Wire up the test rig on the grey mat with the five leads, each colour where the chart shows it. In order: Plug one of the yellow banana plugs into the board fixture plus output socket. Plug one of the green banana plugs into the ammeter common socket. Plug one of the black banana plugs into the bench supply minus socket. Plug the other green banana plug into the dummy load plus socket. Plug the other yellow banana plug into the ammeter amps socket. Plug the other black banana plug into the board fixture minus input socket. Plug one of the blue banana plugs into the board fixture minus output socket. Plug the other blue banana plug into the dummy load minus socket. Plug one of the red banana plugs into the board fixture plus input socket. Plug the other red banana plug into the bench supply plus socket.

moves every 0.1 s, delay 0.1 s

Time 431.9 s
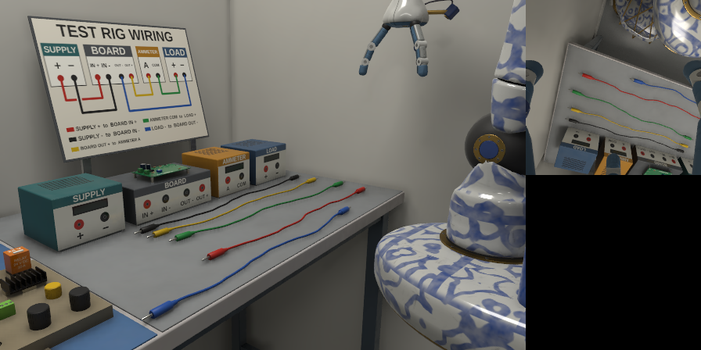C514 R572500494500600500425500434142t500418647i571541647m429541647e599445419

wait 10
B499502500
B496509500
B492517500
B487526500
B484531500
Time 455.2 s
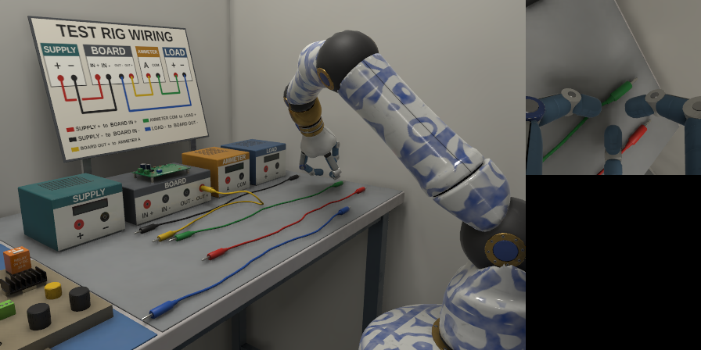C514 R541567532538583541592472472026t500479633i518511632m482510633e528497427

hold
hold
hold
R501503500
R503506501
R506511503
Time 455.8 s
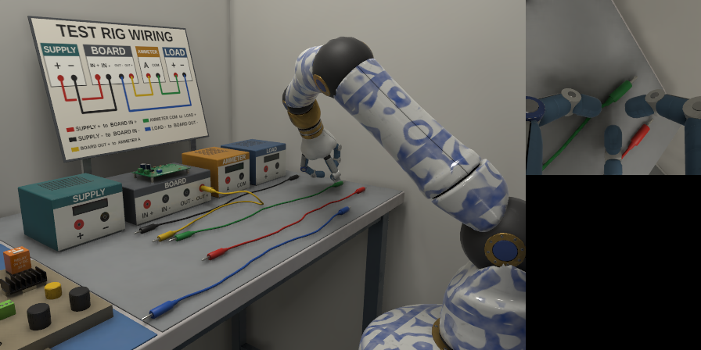C514 R542568532539583540591472468026t500479633i518511632m482510633e527499429

R508514503
R507513504
R505510503
R503507503
R502504502
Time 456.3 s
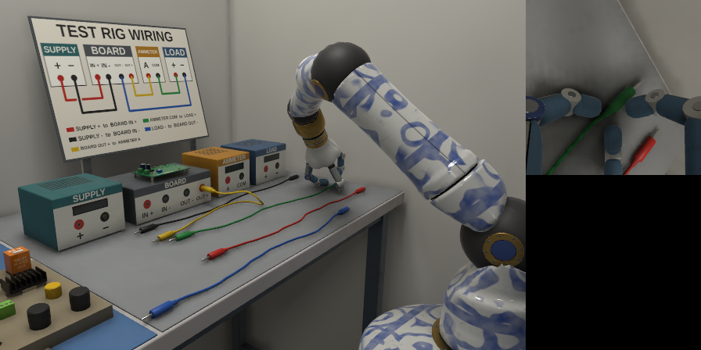C514 R545574534539583540591472468026t500479633i518511632m482510633e526501431

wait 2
R500500500
hold
Rt500503500i498499500m503499500
R501502499t500505500i496498500m504498500
R501503499t500505500m504498500
R501504499t500505500i496497500m504497500
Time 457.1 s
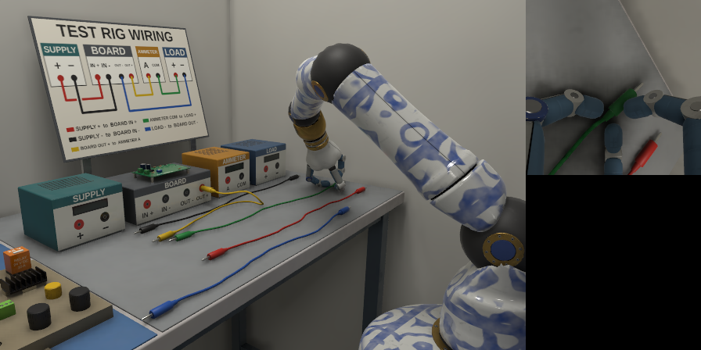C514 R545575535539583540591473468021t500482633i516509632m484509633e526502432

R501505500t500504500i496497500m504497500
Rt500504500i496497500m504497500
Rt500505500i496498500m504497500
R502504500499500499500i496498500m504497500
Rt500505500i500501500m504497500
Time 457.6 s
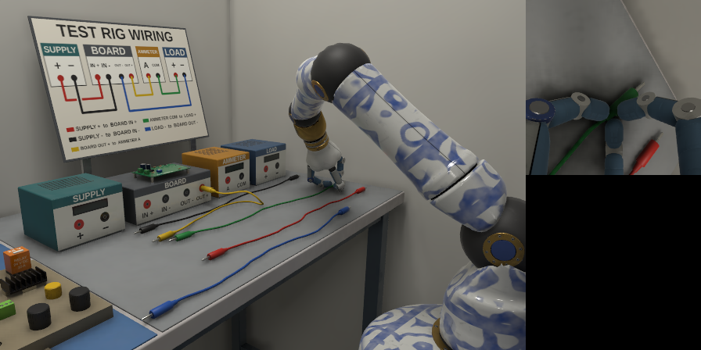C514 R545576534539583540591473468009t500488633i512506632m490507633e526502432

Rt500500499m504497500
Ri500501501m502498500
Rt500503498i495498499m504497497
Rt500504498i494497498m504497496
R500502501
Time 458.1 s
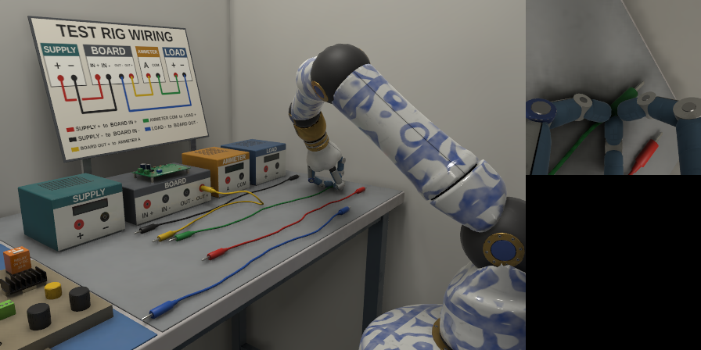C514 R545576534539583540591472468007t500489633i512506632m492505633e526502432

R500499500
R500494500500499500500
R499485500500496500500t500505497i496498498m506496495
R496479498500491500500t500506497i496498498m507495495
R489476495500484500500t500506496i497499498m507494494
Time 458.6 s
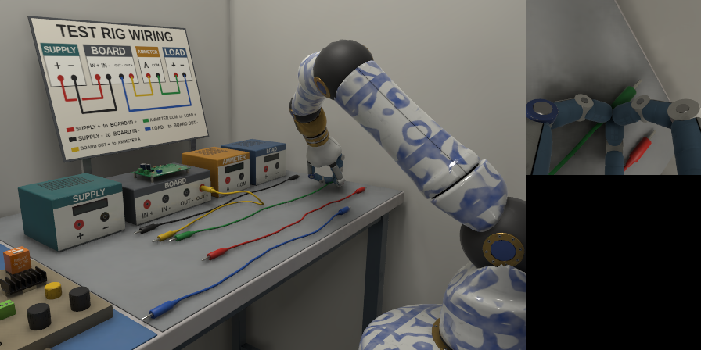C514 R545572534538583541592472472003t500490633i507504629m492506633e527500431

R482477491500479500500t500506496i497498498m508494493
R475482488500476500500t500507496i496498498m509493493
R471489487500475500500t500507495i495498497m510493492
R469495486500475500500t500508495i495497497m510492492
R469498486500475500500t500508494i494497496m511491490
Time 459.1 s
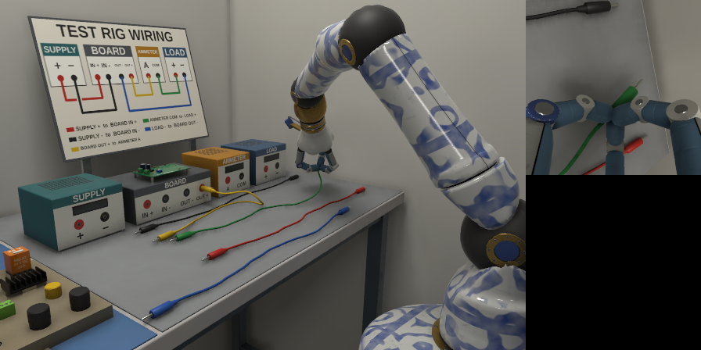C514 R533563529519583553595472510001t500491633i506503629m493507633e535489421

R469500486500475500500t500509494
R469500485499475501500
R469500485499475501500
R470500486500475501500
R470500486500476500500
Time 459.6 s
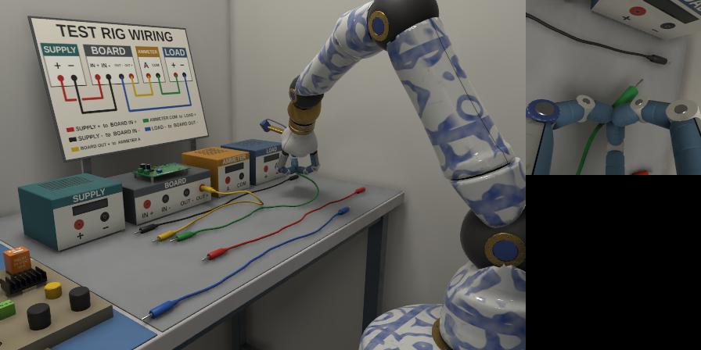C514 R515563522494583556581472551001t500491633i506503629m493507633e545482417

R469500487499475500500
R469502488499475501500
R471503490499475501500
R476505493499475501500
R481506497500476501500
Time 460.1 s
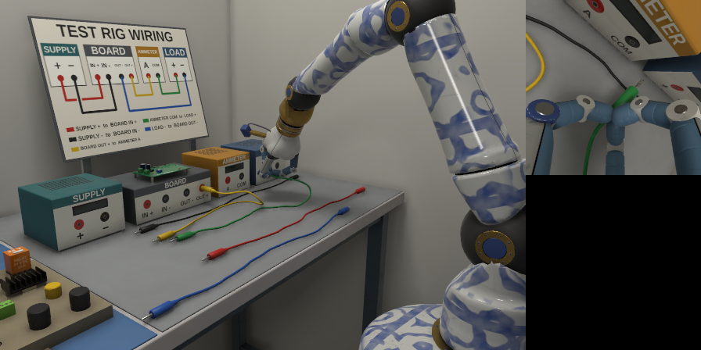C514 R499564516470583547550472582001t500491633i506503629m493507633e552480420

R488506501500481501500
R494505502499487501500
R498503502499493501500t500507495i495497497m510492492
Rt500506496i497498498m508493493
hold
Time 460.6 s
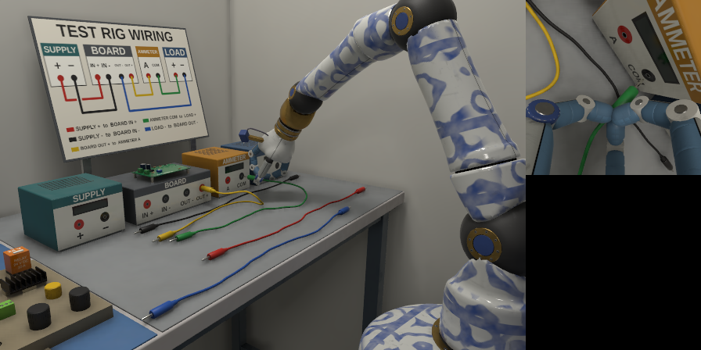C514 R494566516459583538528472592001t500491633i506503629m493507633e556482427

hold
Ri496498498
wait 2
R499499500
R498498501501500500500
R498497501
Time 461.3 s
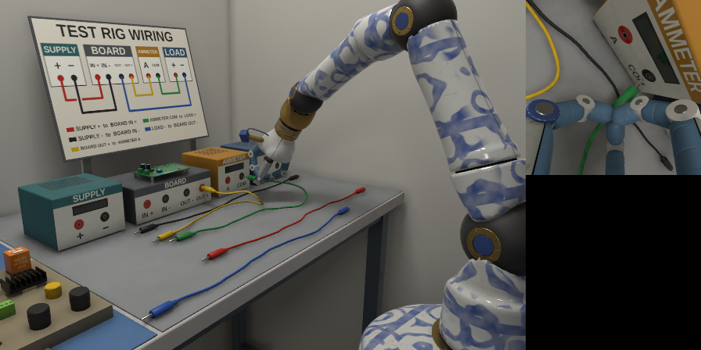C514 R494566516459583538528472592001t500491633i506503629m493507634e556482428

R498498502501500501500
R499501503
R499503504
R498503504
R498503504
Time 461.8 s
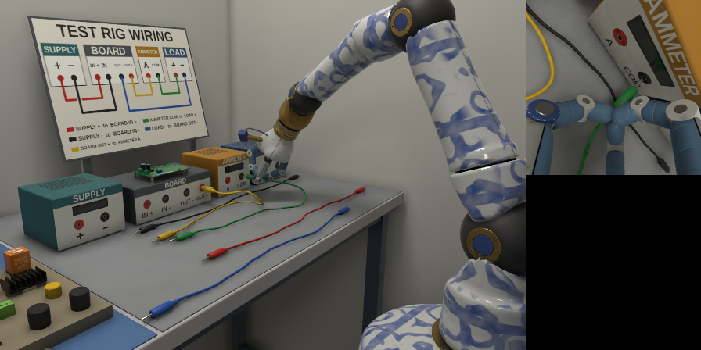C514 R493566517458582539529472591001t500491633i506503629m493507634e556482428

R499503504
R499502504
R497500503
R495499502
R494499503t500507495m509492492
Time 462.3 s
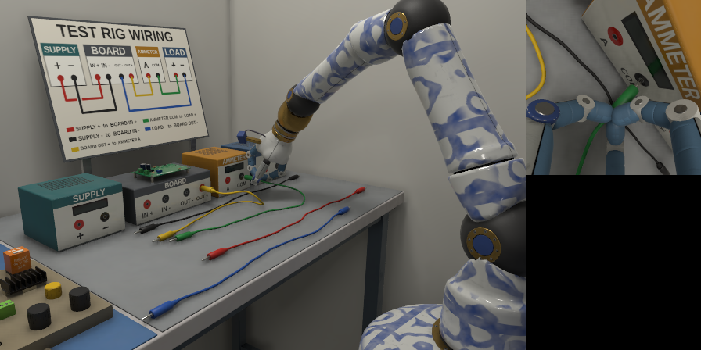C514 R492568519458582539529472592001t500491633i506503629m493507634e555484430

R494500504t500508495i495497497m510492491
R494500505t500509494i494497496m511491490
R494500505m512491490
R493500506
R493500506i494497496
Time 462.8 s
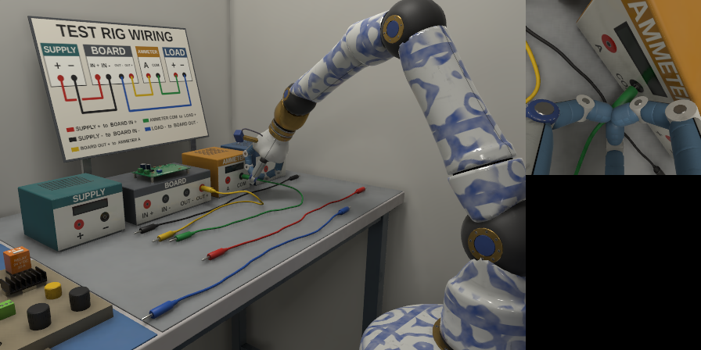C514 R490567520458582538529472592001t500491633i505503629m492506634e553485431

R493501506
R493501506
R492501507
R491501508
R491501508
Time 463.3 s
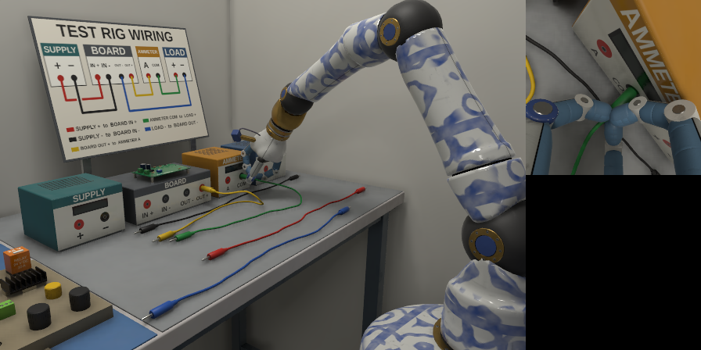C514 R489567521458582538528472592002t500489633i505502629m491505634e552486432

R490502509
R489502510
R499502501500500500500
hold
hold
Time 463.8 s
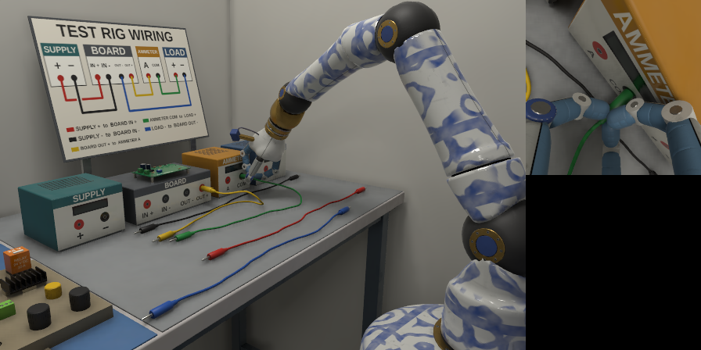C514 R488567521458583538528472592002t500488635i503501628m489504633e552486432

hold
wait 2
R500501500t500508494i497498498m511494493
R502501499t500502498i499500499m503498498
R502501499t500499500i500500499m499500500
R502500499t500498500i501501500m498501500
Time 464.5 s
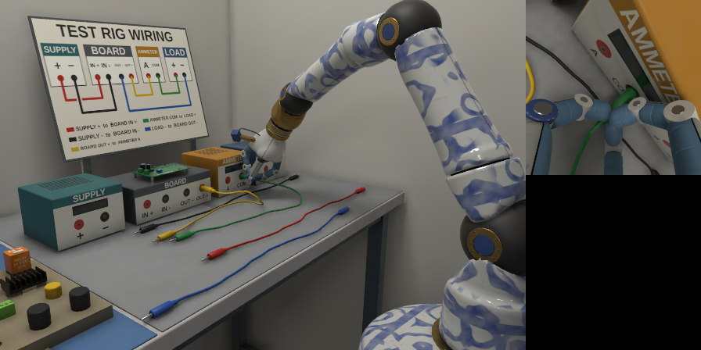C514 R489567521458582538528472592002t500489634i504502629m491505633e552485432

R502499498t500494499i507504502m494503500
R503497498t500489499i512507503m491505499
R504495498t500491498i512507503m493504499
R506493499500501500500t500496499i508505503
R512493505500505500500i504503502
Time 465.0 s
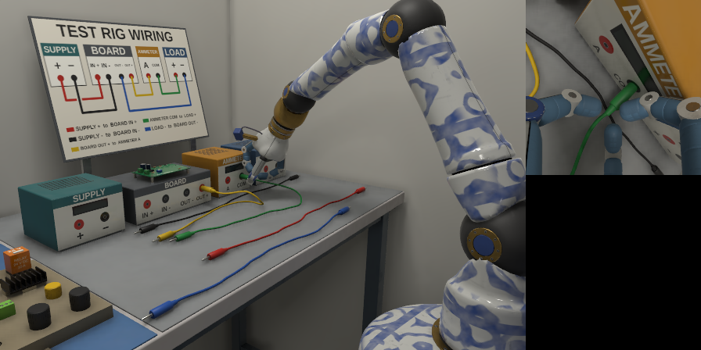C514 R490566520458582538529472592023t500478633i515509631m483510632e554484431

R518493513500509500500i502501501
R522495519500515500500
R524497521500521500500
R525499522500524500500
R525500523501525499500
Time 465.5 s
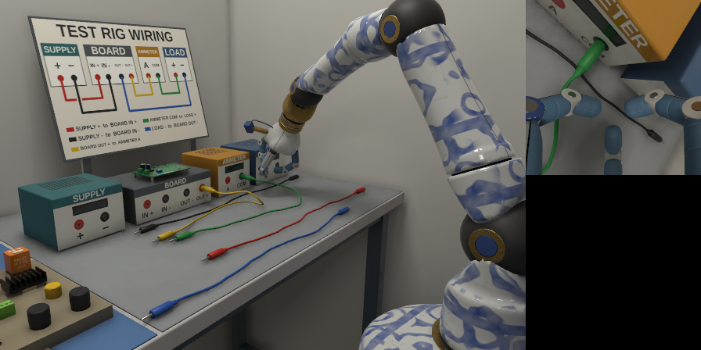C514 R501563528469582547551472582026t500479633i518510633m482510632e553484429

R525500524501525499500
R524500524500525499500
R523502524500525500500
R520505522500525500500
R516507519501524499500
